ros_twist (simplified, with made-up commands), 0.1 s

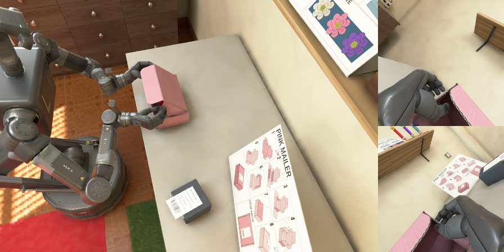R 564 -105 938, 89 45 0, 45 -88 14, 1, tips 15 39 125, 21 56 125, 4 54 126, -13 51 122, -27 51 109. L 552 110 937, 93 -36 0, -36 -92 -14, 27, tips 15 -26 124, 21 -68 125, 4 -68 126, -13 -69 122, -28 -70 109. Base. Camera 553 -780 1878, 10 52 -85, 98 -17 1

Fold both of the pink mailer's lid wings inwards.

right_twist: {linear: {x: 0.000, y: 0.000, z: 0.000}, angular: {x: 0.00, y: 0.00, z: 0.00}}
right_gripper: {position: 0.000}
right_thumb: {thumb_x: 0.000, thumb_y: 0.000, thumb_z: 0.000}
right_index: {index_x: 0.000, index_y: 0.000, index_z: 0.000}
right_middle: {middle_x: 0.000, middle_y: 0.000, middle_z: 0.000}
right_ring: {ring_x: 0.000, ring_y: 0.000, ring_z: 0.000}
right_little: {little_x: 0.000, little_y: 0.000, little_z: 0.000}
left_twist: {linear: {x: -0.098, y: -0.002, z: 0.003}, angular: {x: 0.00, y: 0.00, z: 0.00}}
left_gripper: {position: 0.028}
left_thumb: {thumb_x: 0.002, thumb_y: 0.010, thumb_z: 0.000}
left_index: {index_x: 0.000, index_y: 0.000, index_z: 0.000}
left_middle: {middle_x: 0.000, middle_y: 0.000, middle_z: 0.000}
left_ring: {ring_x: 0.000, ring_y: 0.000, ring_z: 0.000}
left_little: {little_x: 0.000, little_y: 0.000, little_z: 0.000}
cmd_vel: {linear: {x: 0.000, y: 0.000}, angular: {z: 0.00}}
